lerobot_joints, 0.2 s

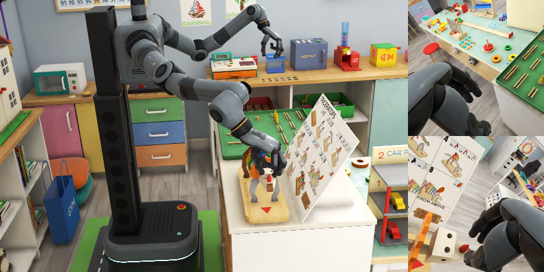R joints 35 71 8 29 68 -62 -34, 489 -813 194, 7 -2 -100, 94 -32 7, 23, tips 17 27 124, 25 66 125, 6 67 124, -13 40 67. L joints 39 37 0 91 60 -97 7, 633 274 254, -22 -24 -95, -92 36 12, 42, tips 17 -17 124, 26 -76 125, 6 -76 124, -13 -40 66. Torso joints 636. Base. Camera 344 -1961 814, -2 92 -40, 100 0 -6
{"right_j1.pos": 35.3, "right_j2.pos": 71.0, "right_j3.pos": 8.4, "right_j4.pos": 28.8, "right_j5.pos": 68.1, "right_j6.pos": -62.1, "right_j7.pos": -34.0, "right_grip.pos": 24, "right_thumb_x.pos": 16.9, "right_thumb_y.pos": 27.2, "right_thumb_z.pos": 123.7, "right_index_x.pos": 25.3, "right_index_y.pos": 66.3, "right_index_z.pos": 124.9, "right_middle_x.pos": 5.6, "right_middle_y.pos": 66.6, "right_middle_z.pos": 124.3, "right_ring_x.pos": -13.1, "right_ring_y.pos": 40.3, "right_ring_z.pos": 66.6, "left_j1.pos": 38.9, "left_j2.pos": 36.8, "left_j3.pos": -0.2, "left_j4.pos": 90.9, "left_j5.pos": 59.6, "left_j6.pos": -97.2, "left_j7.pos": 6.9, "left_grip.pos": 44, "left_thumb_x.pos": 17.0, "left_thumb_y.pos": -17.4, "left_thumb_z.pos": 123.7, "left_index_x.pos": 26.2, "left_index_y.pos": -76.2, "left_index_z.pos": 125.0, "left_middle_x.pos": 5.6, "left_middle_y.pos": -76.3, "left_middle_z.pos": 124.5, "left_ring_x.pos": -13.1, "left_ring_y.pos": -40.4, "left_ring_z.pos": 66.2, "t1.pos": 635.7, "forward.pos": 0.0, "left.pos": 0.0, "turn_left.pos": 0.0}

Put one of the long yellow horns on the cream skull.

{"right_j1.pos": 29.6, "right_j2.pos": 73.0, "right_j3.pos": 12.2, "right_j4.pos": 39.7, "right_j5.pos": 67.1, "right_j6.pos": -66.7, "right_j7.pos": -26.4, "right_grip.pos": 32, "right_thumb_x.pos": 17.0, "right_thumb_y.pos": 23.7, "right_thumb_z.pos": 123.6, "right_index_x.pos": 26.0, "right_index_y.pos": 70.2, "right_index_z.pos": 124.9, "right_middle_x.pos": 5.6, "right_middle_y.pos": 70.4, "right_middle_z.pos": 124.3, "right_ring_x.pos": -13.2, "right_ring_y.pos": 40.4, "right_ring_z.pos": 66.2, "left_j1.pos": 38.9, "left_j2.pos": 36.8, "left_j3.pos": -0.1, "left_j4.pos": 91.0, "left_j5.pos": 59.6, "left_j6.pos": -97.2, "left_j7.pos": 6.9, "left_grip.pos": 44, "left_thumb_x.pos": 16.9, "left_thumb_y.pos": -17.0, "left_thumb_z.pos": 123.7, "left_index_x.pos": 26.7, "left_index_y.pos": -76.2, "left_index_z.pos": 125.0, "left_middle_x.pos": 5.6, "left_middle_y.pos": -76.8, "left_middle_z.pos": 124.4, "left_ring_x.pos": -13.2, "left_ring_y.pos": -40.4, "left_ring_z.pos": 66.3, "t1.pos": 635.7, "forward.pos": 0.0, "left.pos": -0.1, "turn_left.pos": 0.0}
